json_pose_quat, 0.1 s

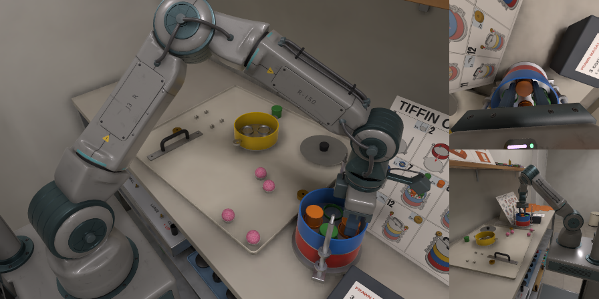R 501 -281 100, 0 0 -100, -85 -53 0, 34. Base. Camera 55 -482 668, 45 62 -64, 79 -62 -5
{"arm": {"position": [0.501, -0.281, 0.100], "rotation": [0.002, -0.875, 0.484, -0.001], "gripper": 0.034}, "base": [0.000, 0.000, 0.000]}

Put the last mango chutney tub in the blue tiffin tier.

{"arm": {"position": [0.501, -0.281, 0.101], "gripper": 0.049}}
